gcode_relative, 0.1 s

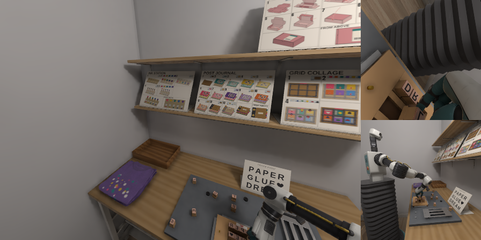R 278 -397 93, 33 26 -91, -76 64 -10, 7, tips 15 31 124, 16 61 125, 6 45 62, -10 43 56, -22 42 51. Base. Camera 80 -31 757, 90 -24 -37, -26 -96 0

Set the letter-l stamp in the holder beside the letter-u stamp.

G91 G1 X-0.4 Y-0.4 Z-4.9 A0.0 B0.0 C0.0 S0.0
